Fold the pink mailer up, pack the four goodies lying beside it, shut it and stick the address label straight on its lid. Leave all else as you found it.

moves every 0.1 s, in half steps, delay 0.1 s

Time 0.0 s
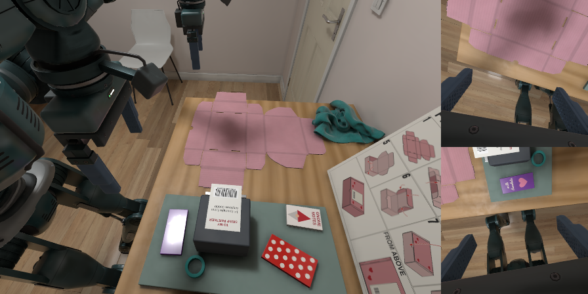C548 R460563303500600500501500400110e430521236 L482568401501600500500500400110e416528435

hold
R500506500 L500506500
R500518500e500518500 L500518500e500518500
R500536500e500536500 L500536500e500536500
R500546500e500546500 L500546500e500544500
R500550500e501546498 L500548500e499546502
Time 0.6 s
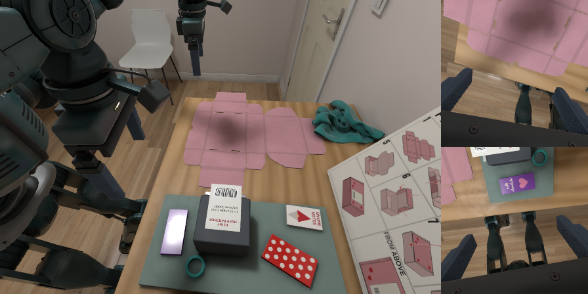C548 R460570303500600500501500400110e430527236 L482575401500600500500500400110e416534435

R500550500e501546498 L500548500e501546503
R500540500e500540500 L500540500e500540500
R500524500e496534503 L500526500e499534497
R500508500
L500500500
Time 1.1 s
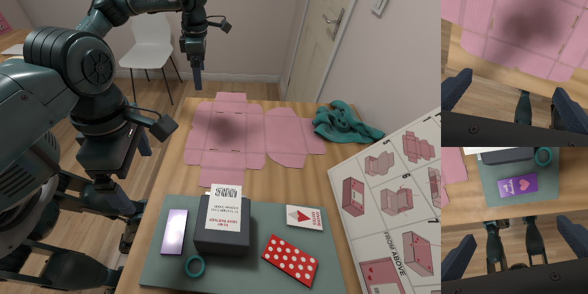C548 R460579303500600500501500400110e430537236 L482584401501600500500500400110e416544435

hold
hold
hold
hold
B500502500
R500500500 B500506499
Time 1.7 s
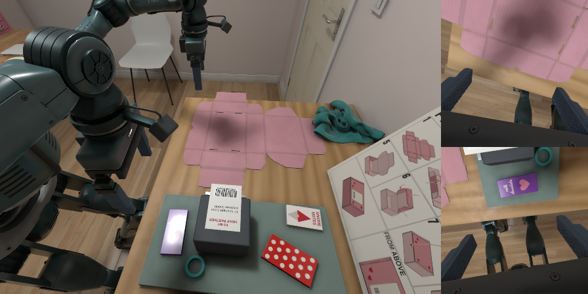C548 R460579303500600500501500400110e430537236 L482584401501600500500500400110e416544436

B501511498
B501514497
B501517497
B501521497
B501524496
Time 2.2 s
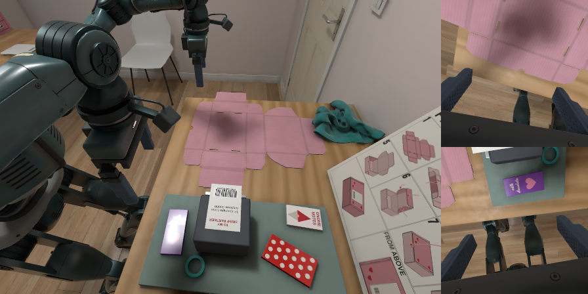C548 R460579309500600500500500400110e429537244 L483584407501600500499500400110e418544443

B501526496
B501529495
B502532494
B502533494
B502535495
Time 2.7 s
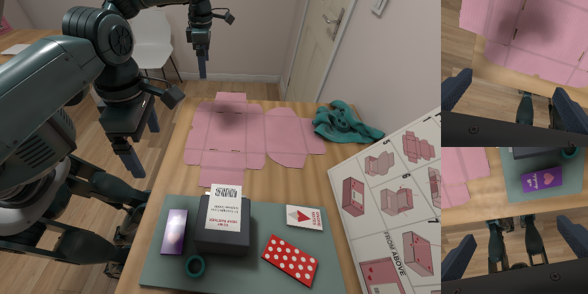C548 R461579324500600500498500400110e429537259 L485584421501600500497500400110e421544459

B502536494
B502537494
B502537494
B502538493
B502537493
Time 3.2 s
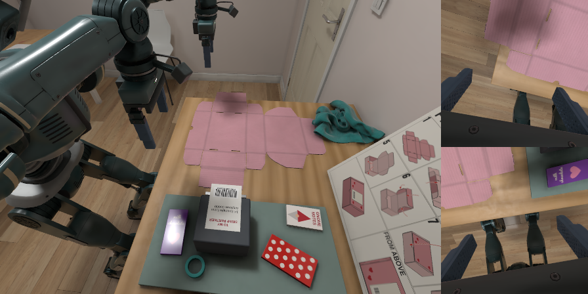C548 R462579342500600500496500400110e428537278 L488584438501600500495500400110e426544478

B501537494
B501536494
B502534494
B502532495
B502530495
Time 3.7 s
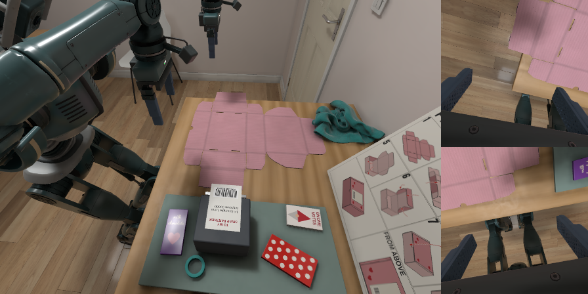C548 R463579359500600500494500400110e428537296 L492584455501600500492500400110e430544496

B501528495
B501525496
B501522497
B501519497
B501515497
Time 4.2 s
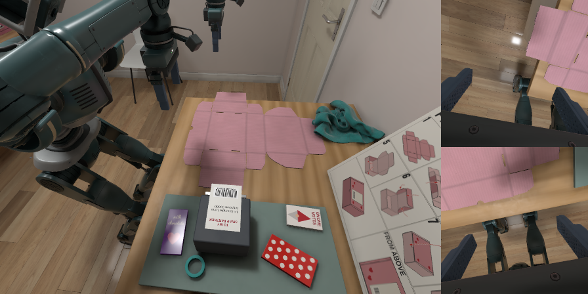C548 R465579372500600500492500400110e428537309 L495584467501600500491500400110e433544508

B501512498
B500508499
B500504499
hold
hold
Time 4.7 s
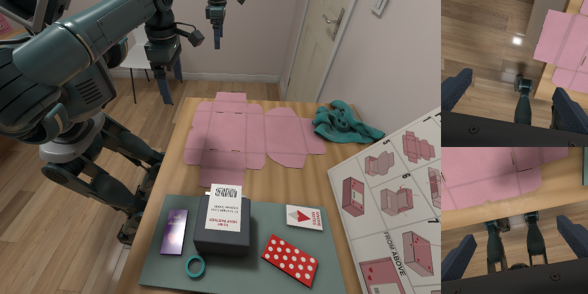C548 R465579376500600500491500400110e428537312 L496584471501600500490500400110e434544512

hold
hold
R508508497 L504510479
R517518493500500500497 L508522457500500500496
R527528487 L512534435
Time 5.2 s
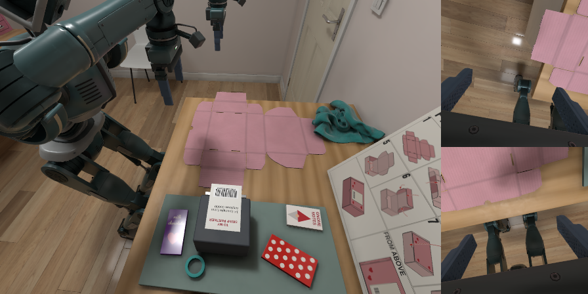C548 R467581375499600500491500400107e429538312 L497586466500600500490500400108e436544510

R535534484503500499497 L514542418500500500495
R538538483 L515544411
R540540482501500498497 L516544410500500500497e537500443
R542540483 L515544411e536502437
R540540482502500501497 L514544413500500500497e536510437
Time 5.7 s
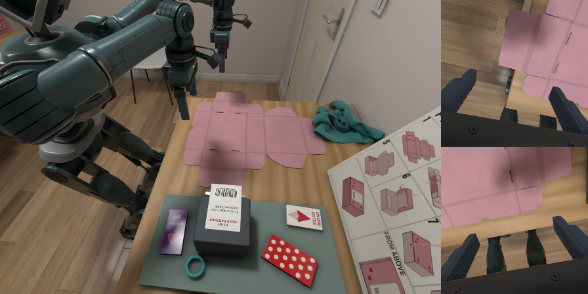C548 R477591371500600501491501400101e432544311 L501598442500600500490500400100e447545495

R540542482 L515546411e536514433
R540542482501500498500 L517544412498500499497
R540542482 L515544411
R540540482503500499495 L515546411500500500497
R542540483 L516548414
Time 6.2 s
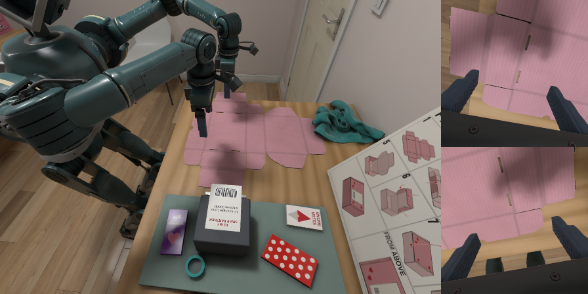C548 R489602366500600503491503400093e436551311 L505611417499600500490500400091e457551474

R543540481 L517552421
R540540482501502498500 L518560442499500497500
R538540483501502498496 L516564463
R534534486 L513556482
R528528489 L510546494
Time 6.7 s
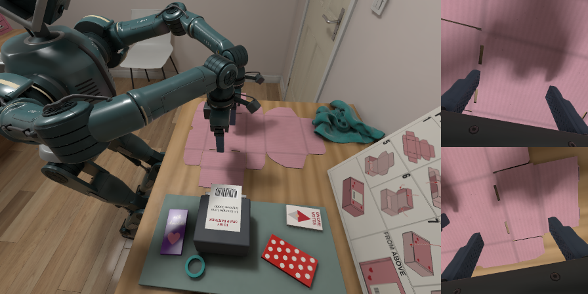C548 R500613361500600504490504401089e440558313 L510627403500600500491500400091e460562459

R520520492501500498500 L504534500
R512512495 L502524501e502508496
L499514502e501502498
Re499494502 Le500498500
R500500500
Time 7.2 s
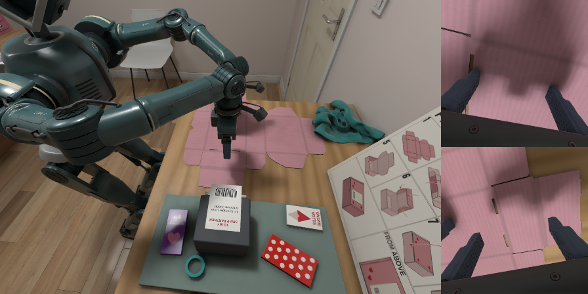C548 R503616360501600505490505401089e441560314 L510632403500600500490500400091e461564458

hold
hold
L496506500
L492510503
L485510504
L478510505
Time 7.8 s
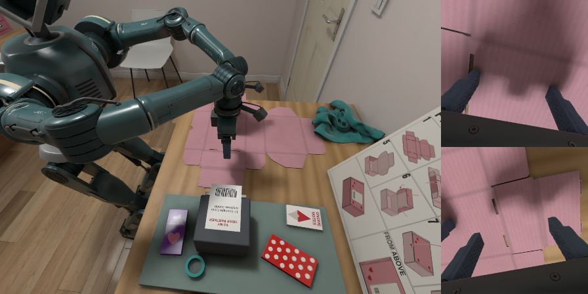C548 R503616360501600505490505401089e441560314 L509632403501600499491500400091e461563460

L472510506
L470510507
L467510508
L470510507
L475510505
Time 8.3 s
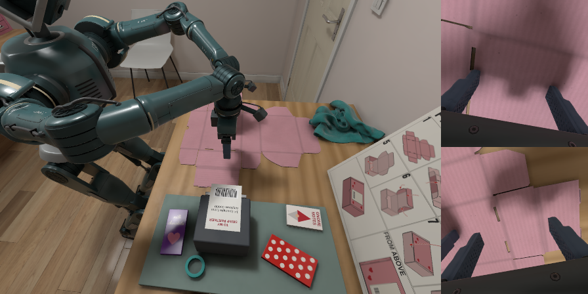C548 R503616360501600505490505401089e441560314 L503632405501600499491500400091e460560465

L480510504
L487510504
hold
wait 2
L494510504
L492510503
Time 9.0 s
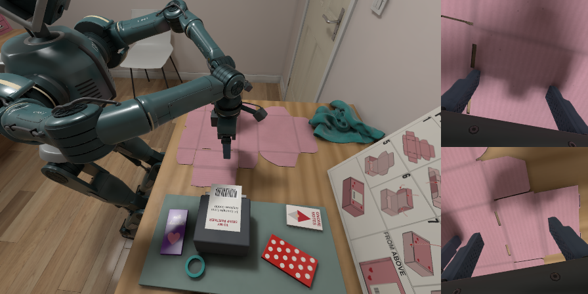C548 R503616360501600505490505401089e441560314 L501632405501600499491500400091e460559466

L485510504
L479510505
L474510507
L470510507
L467510508501502503500
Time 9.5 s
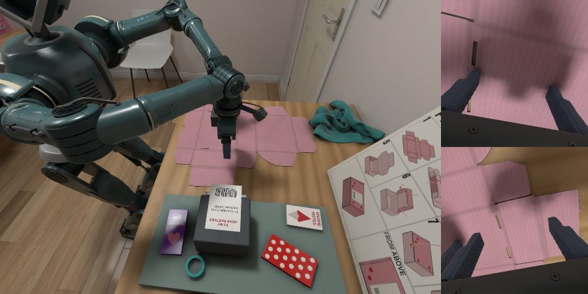C548 R503616360501600505490505401089e441560314 L497632406501600499491500400091e459558469

L469510509
L469510509
L469510509
L472510506
L477510506
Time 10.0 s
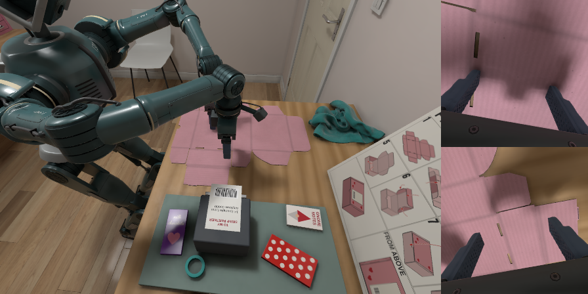C548 R503616360501600505490505401089e441560314 L490632408501600499490500401091e458556473

L482510505e498496504
L487510503e498496499
hold
hold
hold
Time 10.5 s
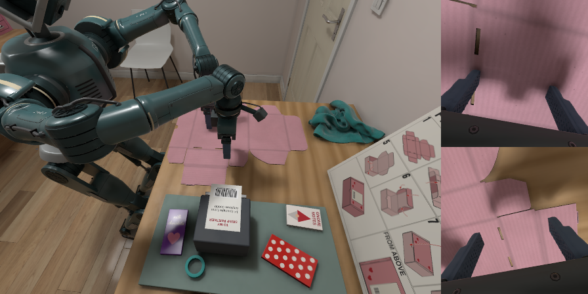C548 R503616360501600505490505401089e441560314 L488632408501600500490500401091e458554473

hold
R504508500 L491510504501502503500
R510518503502498501500 L487510504
R512526504 L481510506501504503500
R512528504500498500500 L478510509
R510530503 L475510510502504501500
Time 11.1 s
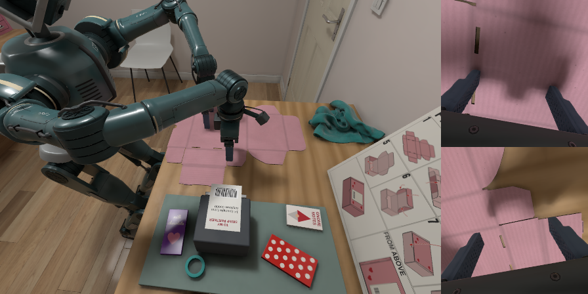C548 R505621361500600506492506401089e442563316 L485632409501600500488500401091e457554475

R507530504 L476510508502504501500
R504530502 L479510507501504503500
R502528501 L486508506
R500526500 L499494502501500503500
R500524500 L515480496502496501500
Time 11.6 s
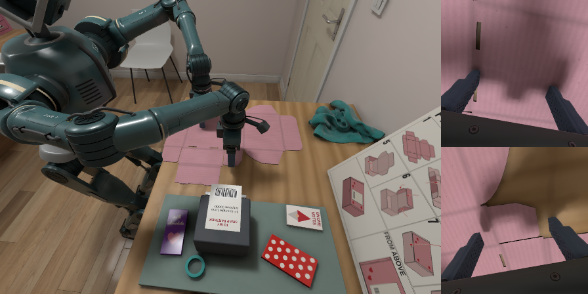C548 R506629361501600506492506400089e444567317 L482632410500600500486500401091e457553477

R501518498 L532482489500492500500
R500512500 L540498487500490500500
R500510500 L529514492
R500510500 L513522497500498500500
R500508500 L503524499
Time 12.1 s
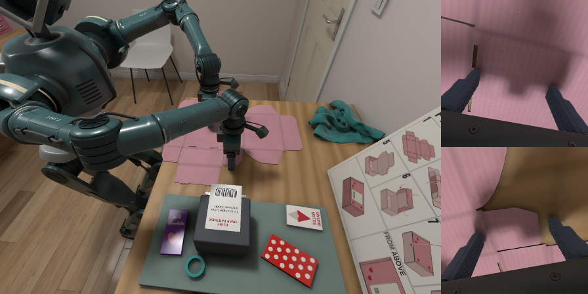C548 R506633361501600506492506400089e444568317 L489632408500600500492500400090e458556473

R500508500 L502522501
L502524501
hold
hold
R504504511 L502526501
R505502521
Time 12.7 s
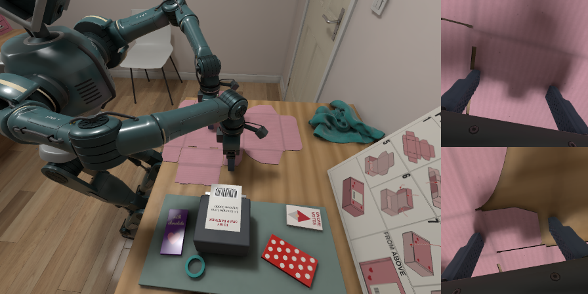C548 R506633361501600505492505400090e444569318 L489632408500600500492500400090e458556473

R507500521 L502528501
R505500512
R504494506
R504488506
R504478509
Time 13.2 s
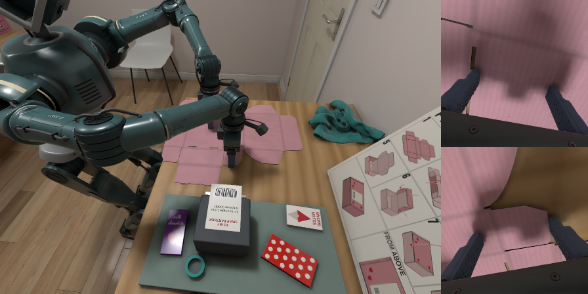C548 R506632364501600505492505400090e445568319 L489632408500600500492500400090e458556473

R505468512
R505464518502500501497
R504468520502500501494
R504494502e496490498
R500524482502498501495
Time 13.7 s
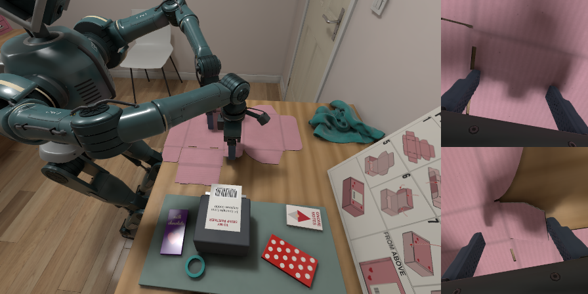C548 R506624366501600504491504400085e445564321 L489632408500600500492500400090e458556472

R502538474
R501540480502500501496
R503530490
R504514500500500500496
R504504504
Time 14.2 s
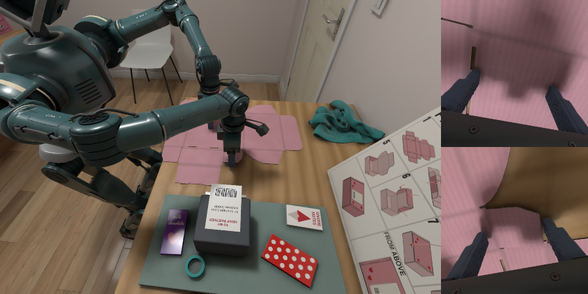C548 R506631362500600505492505400072e444568318 L489632408500600500492500400090e458556472

R504498506500500500494
R503484508
R504470515502500501493
R503464521
R505466531503498499493
